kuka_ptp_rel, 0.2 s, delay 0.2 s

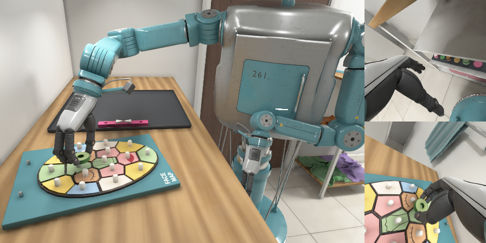R joints 71 65 -64 92 58 -57 34, 595 -407 867, 0 0 -100, 100 -7 0, 33, tips 15 22 124, 24 70 125, 6 70 125. L joints 16 10 -75 109 -20 -93 73, 267 -21 654, -14 0 -99, -99 0 14, 96, tips 15 12 123, 21 -106 124, 4 -106 125. Torso joints 239. Base. Camera 975 -53 1181, -87 -26 -42, -31 95 6

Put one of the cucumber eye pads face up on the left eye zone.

R: PTP_REL {A1 -0.09, A2 -0.43, A3 -0.04, A4 0.11, A5 -0.82, A6 -0.36, A7 1.12}
R: GRIP(18.1)
